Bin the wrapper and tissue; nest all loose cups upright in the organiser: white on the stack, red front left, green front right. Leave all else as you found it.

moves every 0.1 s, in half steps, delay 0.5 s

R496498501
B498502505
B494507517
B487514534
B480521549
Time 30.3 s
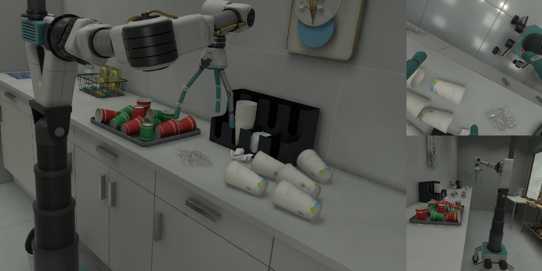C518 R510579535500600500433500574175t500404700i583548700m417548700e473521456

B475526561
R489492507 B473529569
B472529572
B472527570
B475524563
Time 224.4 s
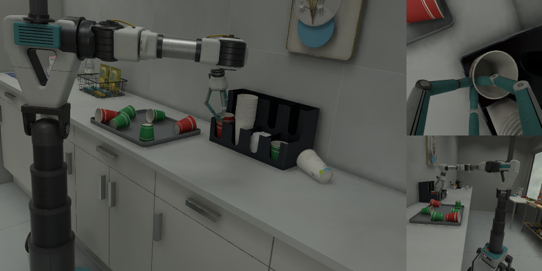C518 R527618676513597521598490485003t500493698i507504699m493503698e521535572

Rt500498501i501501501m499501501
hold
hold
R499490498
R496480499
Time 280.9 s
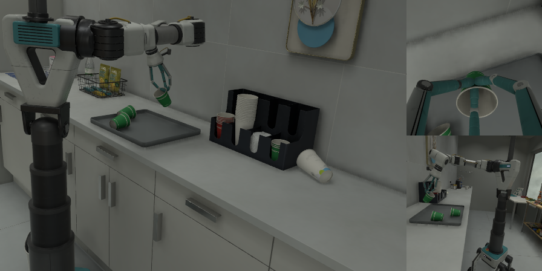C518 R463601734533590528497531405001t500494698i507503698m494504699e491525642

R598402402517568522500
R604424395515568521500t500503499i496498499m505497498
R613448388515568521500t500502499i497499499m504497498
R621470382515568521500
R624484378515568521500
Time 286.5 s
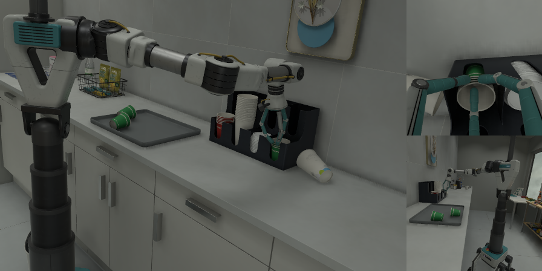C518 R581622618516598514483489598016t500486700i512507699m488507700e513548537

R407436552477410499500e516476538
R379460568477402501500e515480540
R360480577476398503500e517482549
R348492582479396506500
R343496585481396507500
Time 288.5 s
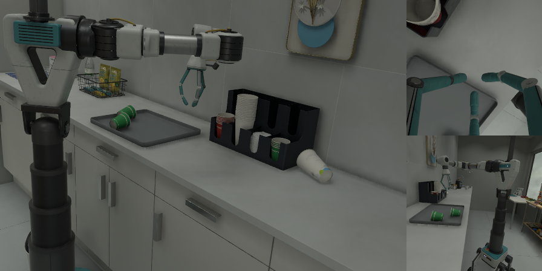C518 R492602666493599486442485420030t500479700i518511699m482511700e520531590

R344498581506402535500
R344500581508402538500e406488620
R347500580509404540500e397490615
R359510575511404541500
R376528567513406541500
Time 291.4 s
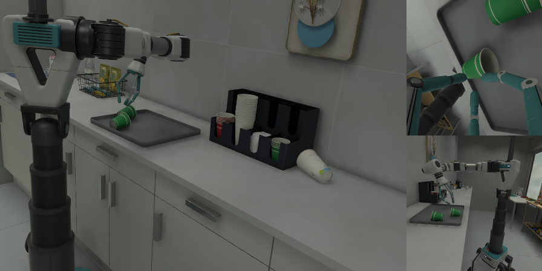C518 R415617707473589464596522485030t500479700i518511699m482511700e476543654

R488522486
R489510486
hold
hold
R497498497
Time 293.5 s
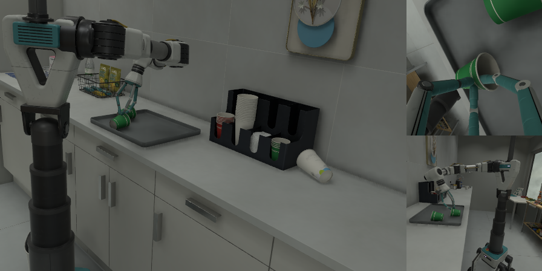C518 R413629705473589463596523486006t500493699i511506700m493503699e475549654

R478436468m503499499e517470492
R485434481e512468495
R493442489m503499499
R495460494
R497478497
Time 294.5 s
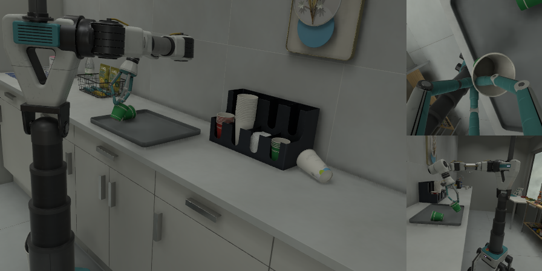C518 R408615698474589464596523486001t500494698i507504698m494503698e480542652

R549490454506502495500
R572486434508502494500
R597482412511504493500
R614480396513504491500
R625480389513504491500
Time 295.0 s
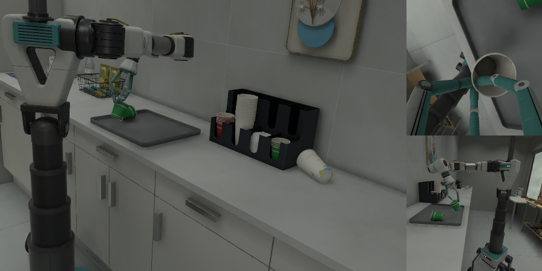C518 R408614697474589463596523486001t500494698i507504698m494503698e480542652

R627478388514502489500
R628480392514502489500
R626480398513502491500
R630480405511504491500
R634480415511504491500
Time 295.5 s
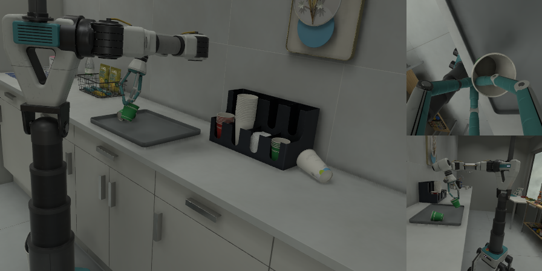C518 R424612685477592469597520485001t500494698i507504698m494503698e497539637

R639480420511504491500
R644482424514504489500
R646482424514504489500
R648480425514502489500e508494340
R649480426514502489500
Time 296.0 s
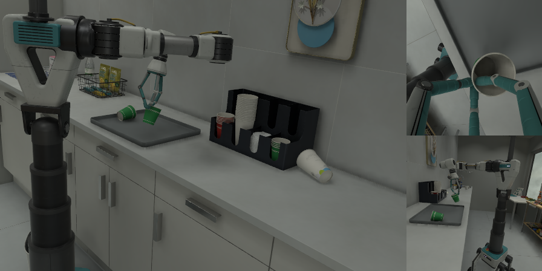C518 R451609664482596480598515485001t500494698i507504698m494503698e515535606

R649480426514504489500
R652480424514504489500
R653482422514504489500
R653482422515504490500e470516383
R653482422515504490500e468522397
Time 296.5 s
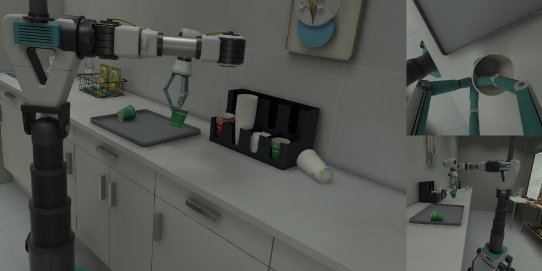C518 R481605649488599490598510483001t500494698i507504698m494503698e521533573

R653482422515504490500e466524411
R652482424514504489500e468516424
R656482432514504489500e475512444
R657482442515504490500e484512468
R660482460515504490500e497510495
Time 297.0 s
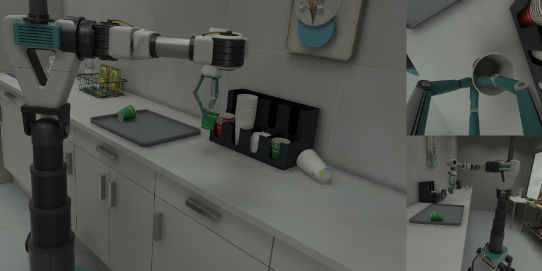C518 R513602634494600500598506481001t500494698i507504698m494503698e517532545

R658486474515504490500e509504517
R647488490513504491500e516504536
R632488500511504491500e520504546
R598490506509502492500
R569492506506502493500t500502499i497499499m503498499
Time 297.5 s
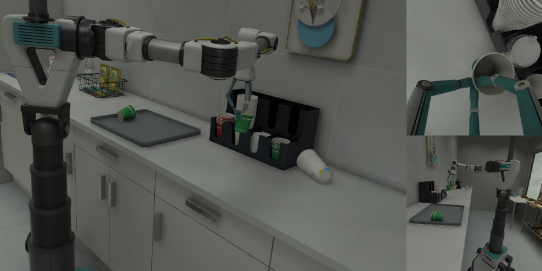C518 R546599620500599511598502479001t500494698i507504698m494503698e511536530

R536496505t500503499i497498499m504498499
Rt500502499m503498499
Rt500501500i498499500
R498496501501500498500
R496496501t500502500
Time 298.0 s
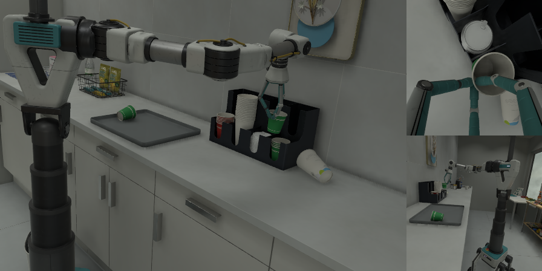C518 R576597618505598521597500477001t500494698i507504698m494503698e513537535

Ri497498499
R496500501
R496504501501502498500t500503499m504498499
R496514501501504498500
R496528499499504498500
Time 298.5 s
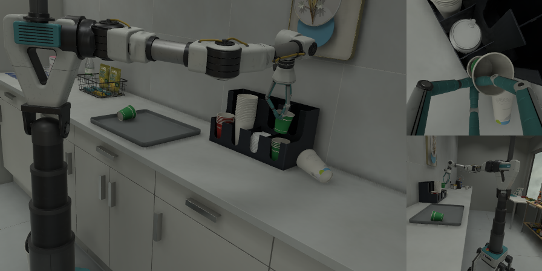C518 R581596618507597522597498476001t500494699i507504698m494503698e514536537

R496546499498504499500
R496562499
R496572499500502500500e502518507
R496576499e503522509
R496572501e502524509
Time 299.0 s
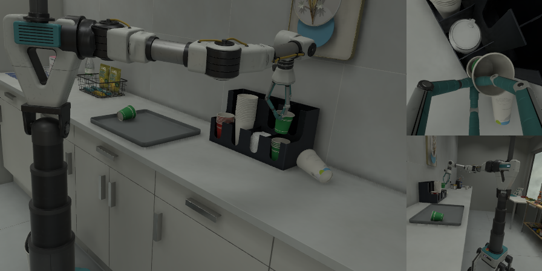C518 R581597618508597522597498475000t500494699i507504699m495503699e514536536

R496562501
R496546501
R496532499
R496516499t500501499i498499499m502499499
R496506499t500499500i500500501m501500500
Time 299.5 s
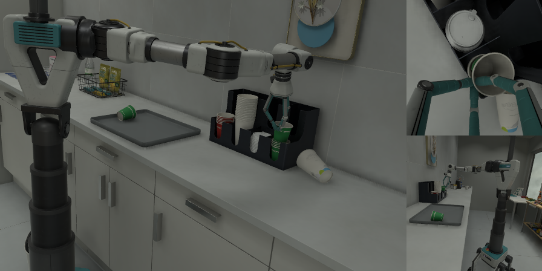C518 R581610618509597521596497474000t500494699i507504699m495503699e514538536

Ri501501500m499501500
Rt500498500i502501500m498501500
hold
hold
R496498499t500498500m498501500
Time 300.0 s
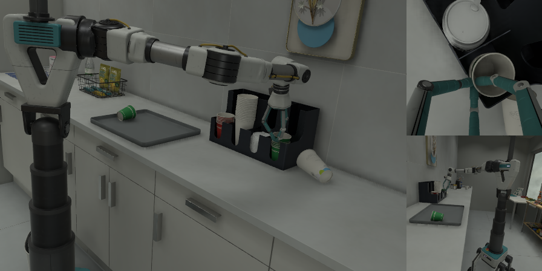C518 R581620618509597521596497473000t500494699i507504699m495503699e514541536

R494498498m497501500
Rt500496500i502501500m495503500
Rt500496501m495503501
Ri503502500m495503501
Rt500498501i502501501
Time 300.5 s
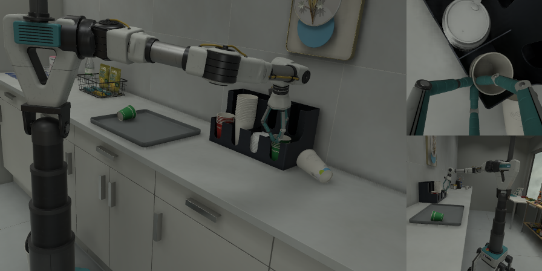C518 R581620618509597521596497473005t500492699i509505699m493504699e514541536

Rt500499500m497502501
hold
hold
Rm499501501
hold
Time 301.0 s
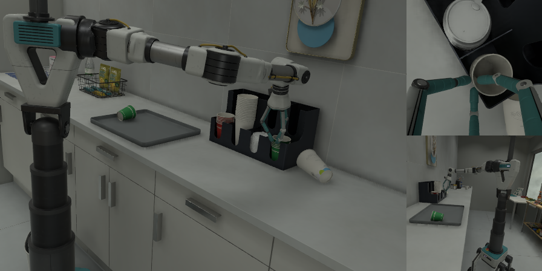C518 R580620618509597521596497473014t500487699i511506699m488507699e513541535

R495498503
hold
Rm500500501
hold
hold
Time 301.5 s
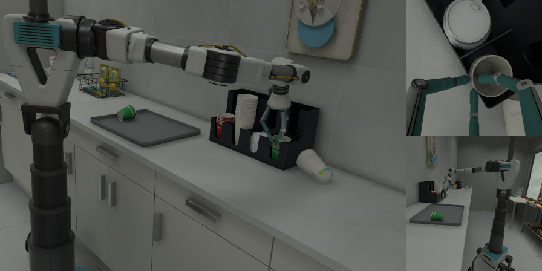C518 R580620618509597521596497473017t500486699i512507700m486508699e513541535

Rm501499499
R496490499
R496482501500502500500m501499499
R487466500499508502500
R474450505500516506500t500497500i502501500m498501500
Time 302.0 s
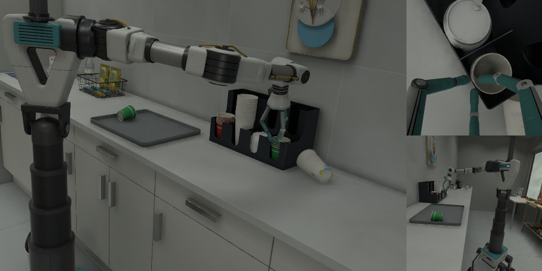C518 R580620618509597521596497473017t500486699i512507700m486508701e513541536

R450428508500530513500t500493500i506504500m494504500e501490498
R423412513499544518500e499488496
R399400518497560524500t500496500e499486496
R381398523495574530500e502480501
R371406533493580531500e505480510
R368420544492584533500e512484524
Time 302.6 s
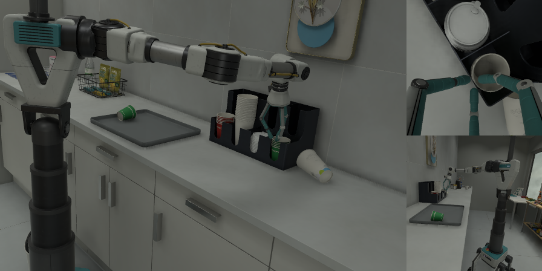C518 R579616618509597521595498470017t500485699i513507700m487507700e513539535

R367442563489584530500e517490541
R366462577486584531500e523494557
R366480592485584529500
R366490600485584529500
R365496604481584528500
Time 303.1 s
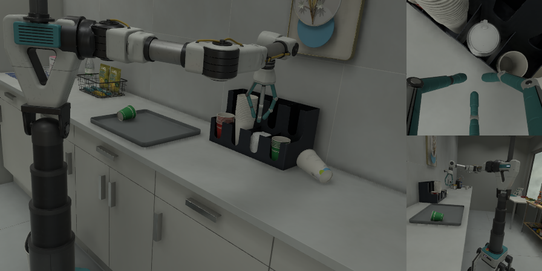C518 R559598622500598518574512434031t500479699i518511700m481511700e512536532

R364498606479584527500
R364498606477584527500
R364498606476584524500
R364498606474584524500
R365498604472584523500
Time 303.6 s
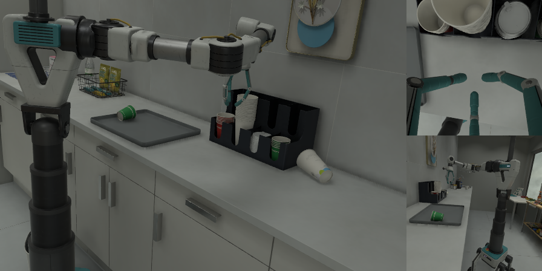C518 R532590637489599512522515404031t500479699i518511700m481511700e517534543

R367498602470582522500
R367498602469580520500
R370498601467580519500
R370498599466578517500e480502623
R372502600464578516500e472500621
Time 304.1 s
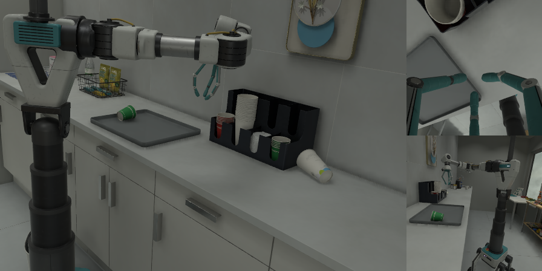C518 R504590659477597507463498407031t500479699i518511700m481511700e521532566

R376508601464576516500e463502623
R381518604462576516500e456508620
R389530607460574515500e448516620
R396546611457574512500e437522621
R401558615455574512500e426530624
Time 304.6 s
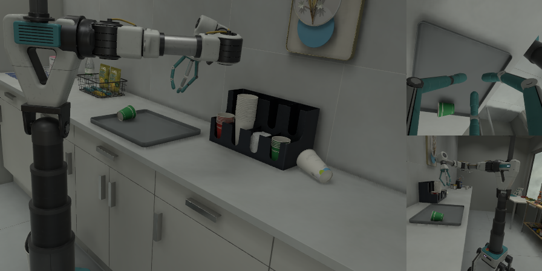C518 R477590680465594501422472445031t500479699i518511700m481511700e519533593

R404566620453574511500e413536624
R404570620451574510500e401538623
R404572620449572510500
R406568620450570508500
R413562610452564507500
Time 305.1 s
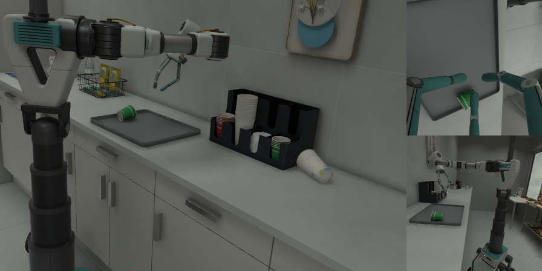C518 R453594702455589496411455501031t500479699i518511700m481511700e510534619

R423556596457556504500
R442542570468544503500
R459528548479532502500
R478514525489518501500
hold
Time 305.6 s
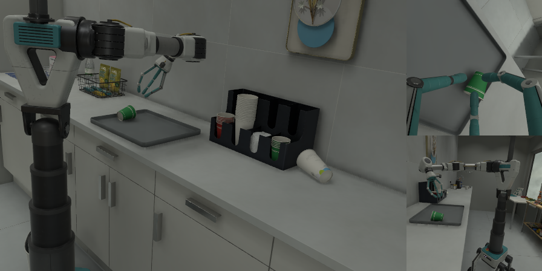C518 R433608727445583490430460559031t500479699i518511700m481511700e488542645

hold
hold
R497496495
hold
R495500494
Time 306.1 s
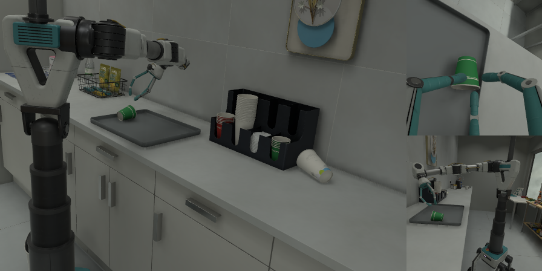C518 R421617742439578489453476585031t500479699i518511700m481511700e463550660

R495508494
R493520494
R493534496
R492544493
R492548493
R490544491
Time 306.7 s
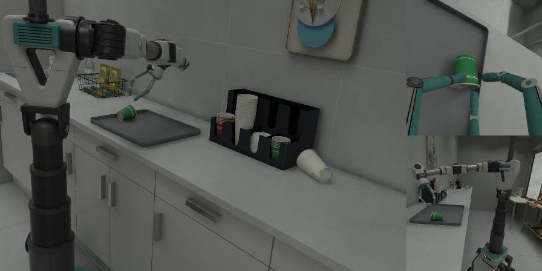C518 R421618743439578489454476585031t500479699i518511700m481511700e462550661

R488538486
R486526483
R487514481
hold
R491500489
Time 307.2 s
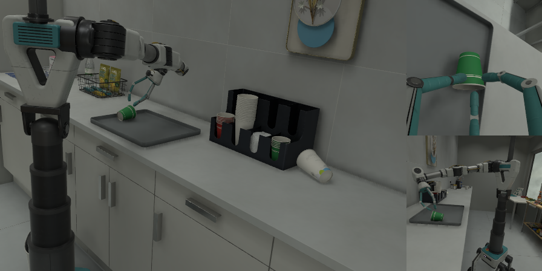C518 R420626743439578489454476585031t500479699i518511700m481511700e458555661

hold
hold
Rt500505500i495497500m504497500
hold
Rt500505500i495497500m504497500
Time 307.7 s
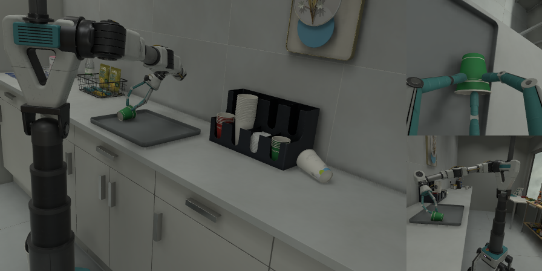C518 R418631741439579489454476585031t500479699i518511700m481511700e460557660

Rt500505500i495497500m505498500
Rt500505500i495497500m505498500
Rt500505500i495497500m505498500
Rt500501500i499499500m504497500
Rt500499500m504497500
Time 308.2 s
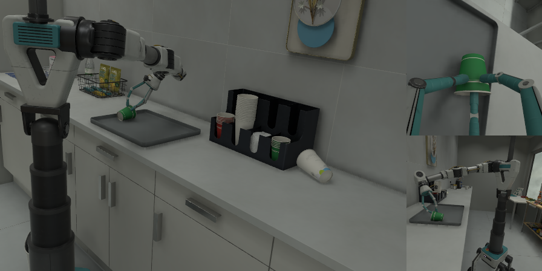C518 R418631741439579489454476585021t500483699i514508700m485509700e460557660

Rt500503499i495497498m503498499
Rt500507498i490495497m507496497
R497494491
R494490486i491495497
R487484475
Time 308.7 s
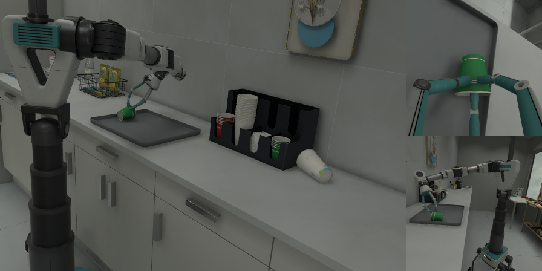C518 R418631741439578489454476585011t500488700i510506700m490506700e460557660

R477474464t500502499i496498498m506498497
R473460458
R473442463t500501500m504498498
R481432473
R488434484
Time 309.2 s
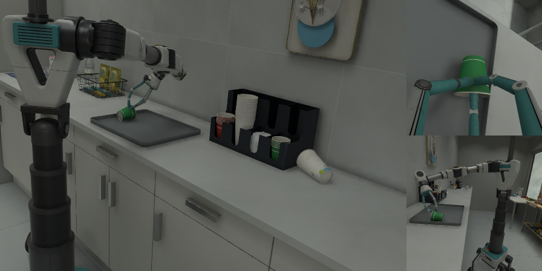C518 R418630740439578489454476585005t500492698i507503699m490505700e462557659

R494448492
R495468494i497499499
hold
hold
hold
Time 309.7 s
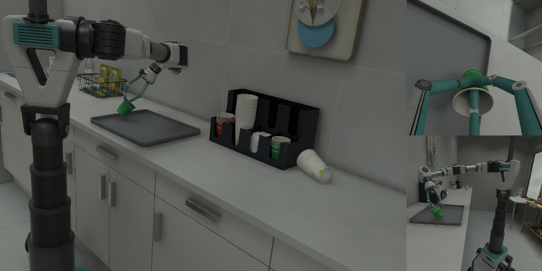C518 R413621734439579489454476585001t500492698i505502698m493504698e474551654

hold
hold
hold
R497496495
hold
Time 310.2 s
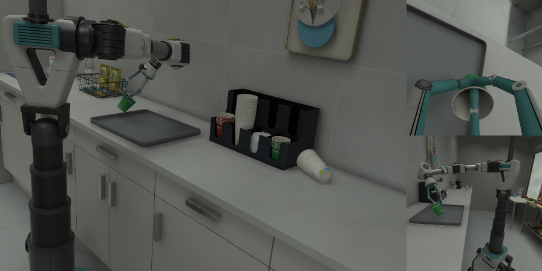C518 R413616733439579489454476585001t500492698i505502698m493504698e476548654

hold
hold
hold
R506486487501500498500
R518470474501502496500
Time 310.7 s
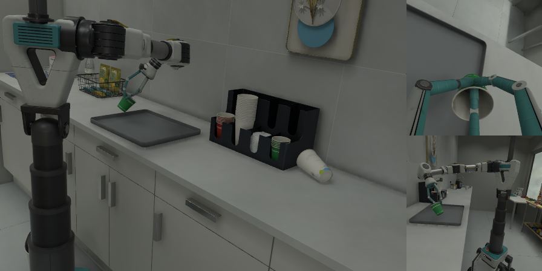C518 R413616733439578489454476585001t500492698i505502698m493504698e476548654

R535442454502502492500
R551420434501504490500
R564396417502504486500
R577382404503506484500
R581372397503506484500
